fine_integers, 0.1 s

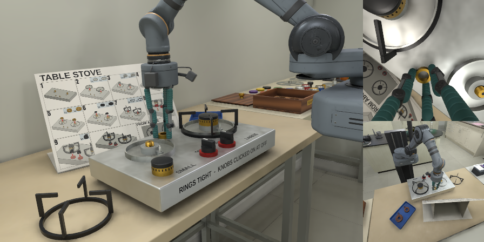R 542 241 85, 0 1 -100, -100 7 0, 31. Camera -94 811 356, 68 -69 -27, -72 -69 -5
54171,24137,8537,-21461,22924,89,3125

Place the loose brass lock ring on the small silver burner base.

54156,24235,9937,-21561,22831,89,0
